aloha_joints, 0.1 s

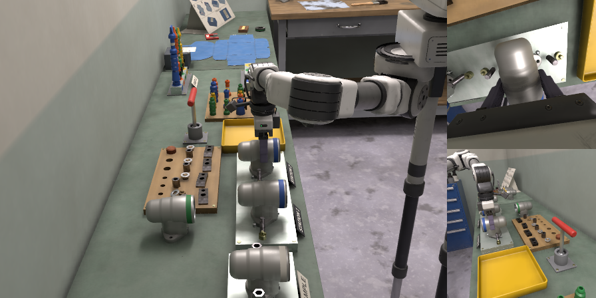R joints -52 106 92 135 80 77 -82, 569 -91 85, 0 0 -100, 1 -100 0, 64. Torso joints 624. Base. Camera 600 1145 746, 6 -88 -46, -100 -4 -5
[-0.912, 1.846, 1.609, 2.354, 1.402, 1.349, -1.431, 0.58, 0.624, 0.000, 0.000, 0.000]

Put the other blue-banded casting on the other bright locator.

[-0.911, 1.846, 1.610, 2.353, 1.402, 1.349, -1.430, 0.78, 0.625, 0.000, 0.000, 0.000]
